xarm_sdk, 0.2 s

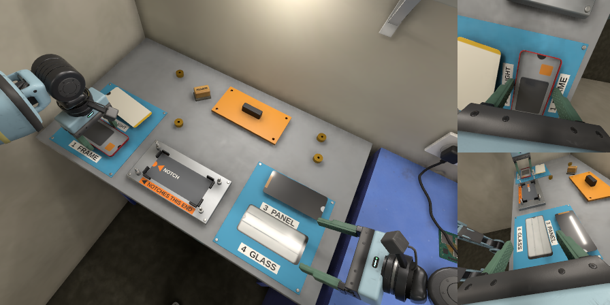R 460 -10 106, -22 79 -57, 97 26 -1, 88. L 305 557 24, -1 0 -100, -98 -22 1, 77. Base. Camera 276 80 624, 35 30 -89, 70 -71 4
right.set_servo_cartesian([459.5, -9.6, 105.6, -179.4, -55.2, 104.7])
right.set_gripper_position(677)
left.set_servo_cartesian([305.0, 557.1, 23.6, 179.5, 0.1, -77.4])
left.set_gripper_position(599)
base.move(0.0, 0.0, 0.0)

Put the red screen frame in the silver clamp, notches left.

right.set_servo_cartesian([459.5, -9.6, 105.5, -179.4, -55.2, 104.6])
left.set_servo_cartesian([304.8, 556.9, 23.5, 179.5, 0.3, -77.4])
left.set_gripper_position(511)
base.move(-0.1, 0.0, 0.0)
